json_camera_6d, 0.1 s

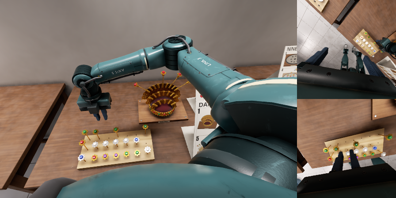R -203 79 542, 0 71 70, 99 -8 8, 21. L -409 4 210, 0 70 72, 81 -42 41, 110. Base. Head -36 46. Camera 638, 0 -70 -72
{"right": {"position": [-0.203, 0.079, 0.542], "rotation": [-0.115, -0.698, 0.707, 0.993, -0.081, 0.081], "gripper": 0.021}, "left": {"position": [-0.409, 0.004, 0.210], "rotation": [-0.583, -0.582, 0.566, 0.812, -0.417, 0.408], "gripper": 0.110}, "base": [0.000, 0.000, 0.000], "head": [-0.623, 0.798]}

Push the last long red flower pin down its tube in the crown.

{"right": {"position": [-0.244, 0.116, 0.533], "rotation": [-0.115, -0.699, 0.706, 0.993, -0.078, 0.084], "gripper": 0.021}, "left": {"position": [-0.409, 0.005, 0.210], "rotation": [-0.583, -0.582, 0.566, 0.812, -0.418, 0.407], "gripper": 0.110}, "base": [0.000, 0.000, 0.000], "head": [-0.620, 0.796]}
